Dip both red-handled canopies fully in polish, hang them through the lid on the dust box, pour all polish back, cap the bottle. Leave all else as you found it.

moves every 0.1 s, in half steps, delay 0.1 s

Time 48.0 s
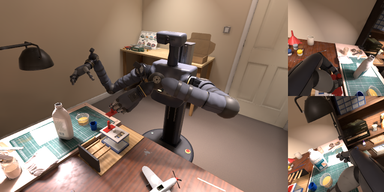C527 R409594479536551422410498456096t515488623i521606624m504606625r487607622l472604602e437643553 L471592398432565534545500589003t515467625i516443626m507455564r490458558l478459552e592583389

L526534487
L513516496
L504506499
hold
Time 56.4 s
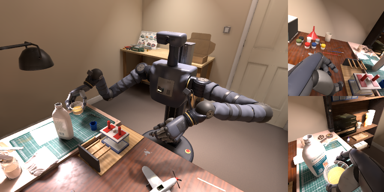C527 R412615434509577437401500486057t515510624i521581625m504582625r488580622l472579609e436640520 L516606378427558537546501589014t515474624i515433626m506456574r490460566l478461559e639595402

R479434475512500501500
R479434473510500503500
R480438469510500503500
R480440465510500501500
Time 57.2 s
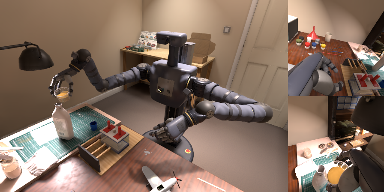C527 R403589421507586450401500486057t515510624i521581625m504582625r488580622l472579609e433611498 L516606378427558537546501589014t515474624i515433626m506456574r490460566l478461559e639595402

R496482483504500500500
hold
R498498498
hold
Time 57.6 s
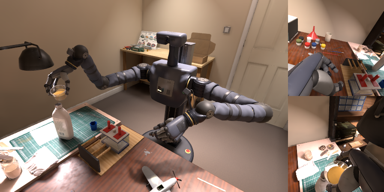C527 R403585417507588453401501486057t515510624i521581625m504582625r488580622l472579609e434605494 L516606378427558537546501589014t515474624i515433626m506456574r490460566l478461559e639595402

hold
hold
hold
hold
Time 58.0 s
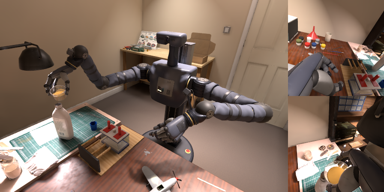C527 R402585417507588453401500486057t515510624i521581625m504582625r488580622l472579609e434605494 L516606378427558537546501589014t515474624i515433626m506456574r490460566l478461559e639595402

hold
hold
hold
hold
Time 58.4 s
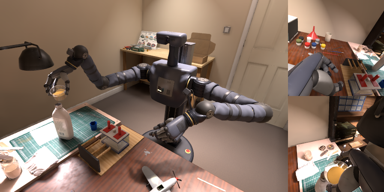C527 R402585417507588452401500486057t515510624i521581625m504582625r488580622l472579609e434605494 L516606378427558537546501589014t515474624i515433626m506456574r490460566l478461559e639595402

hold
hold
R502504500504500502500
R502510500510498503500
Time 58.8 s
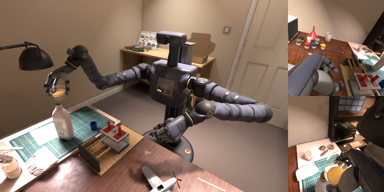C527 R402585417507588452401500486057t515510624i521581625m504582625r488580622l472579609e434605494 L516606378427558537546501589014t515474624i515433626m506456574r490460566l478461559e639595402

R500512498514498502500
R500510496516500502500
R500510498516498502500
R500508498516494502500
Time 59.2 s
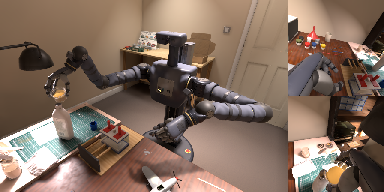C527 R402588417506591459401500486057t515510624i521581625m504582625r488580622l472579609e435603493 L516606378427558537546501589014t515474624i515433626m506456574r490460566l478461559e639595402

R498506498516492504500
R496506498516490504500
R496502498514490504500
R498500498512492501500
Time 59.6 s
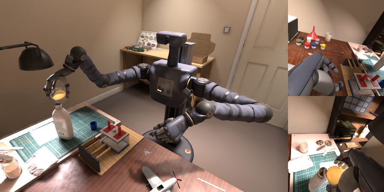C527 R402590417505596472402499480057t515510624i521581625m504582625r488580622l472579609e436600492 L516606378427558537546501589014t515474624i515433626m506456574r490460566l478461559e639595402

R498500498512492501500
R498500498510492503500
R498500498510492503500
R498500498510494503500
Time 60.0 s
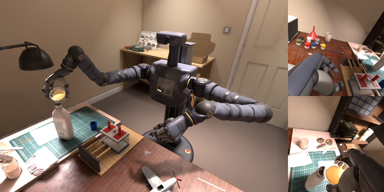C527 R401590416505598481403500474057t515510624i521581625m504582625r488580622l472579609e436597490 L516606378427558537546501589014t515474624i515433626m506456574r490460566l478461559e639595402

R498500498510494503500
R498500500510492503500
R498500500510492503500
R498500500508494503500
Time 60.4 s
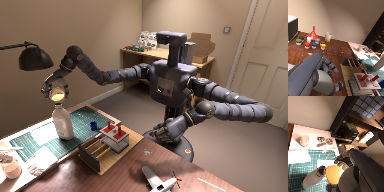C527 R401590416503599489405500468057t515510624i521581625m504582625r488580622l472579609e437594489 L516606378427558537546501589014t515474624i515433626m506456574r490460566l478461559e639595402

R500498498508494503500
R500498498509492505500
R500498498509492505500
R498500498510494503500
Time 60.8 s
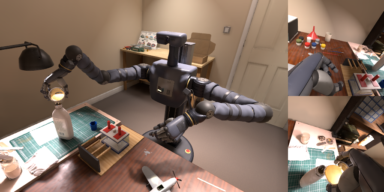C527 R400590416501600496407499463057t515510624i521581625m504582625r488580622l472579609e438592488 L516606378427558537546501589014t515474624i515433626m506456574r490460566l478461559e639595402

R499500496510494503500
R500498496509492505500
R500496498509492505500
R498498498510494503500
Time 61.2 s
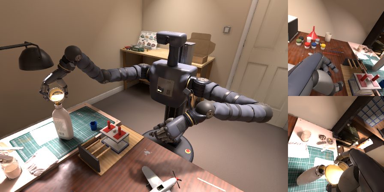C527 R400590415498600503409499458057t515510624i521581625m504582625r488580622l472579609e439590487 L516606378427558537546501589014t515474624i515433626m506456574r490460566l478461559e639595402

R498498498510494503500
R500498496507492505500
R500498496507492505500
R500498498509492505500
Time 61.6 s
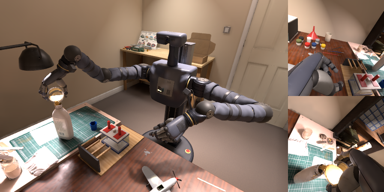C527 R400590415495599510411500454057t515510624i521581625m504582625r488580622l472579609e441588486 L516606378427558537546501589014t515474624i515433626m506456574r490460566l478461559e639595402

R500498498509492505500
R500498496507494505500
R500498496507494505500
R500498496509492505500
